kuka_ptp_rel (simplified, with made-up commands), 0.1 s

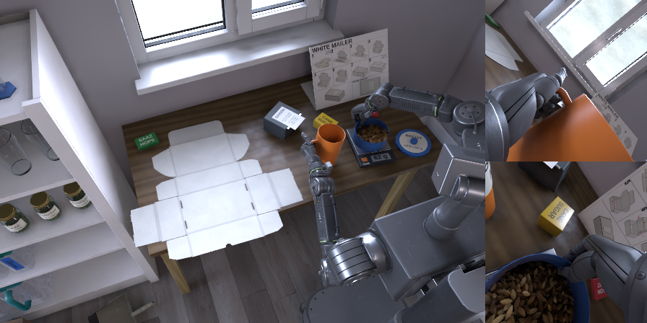R joints 98 32 -116 68 100 -51 15, 637 -188 54, -25 -6 -97, 90 34 -26, 0, tips 14 33 104, 17 44 106, 4 43 105, -10 39 102, -24 40 92. L joints 7 -6 -16 105 -24 -15 109, 593 35 132, 68 -72 12, -72 -69 -7, 0, tips 45 -84 65, 19 -38 47, 4 -37 44, -10 -35 39, -24 -36 47. Torso joints 604. Base. Camera -175 559 1261, 55 -16 -82, -33 -94 -3

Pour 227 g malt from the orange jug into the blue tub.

R: PTP_REL {A1 1.10, A2 -0.23, A3 -0.80, A4 0.04, A5 1.06, A6 -0.16, A7 -0.17}
R: GRIP(0.3)
L: PTP_REL {A1 0.05, A2 0.04, A3 -0.04, A4 0.11, A5 0.05, A6 -0.16, A7 -0.01}
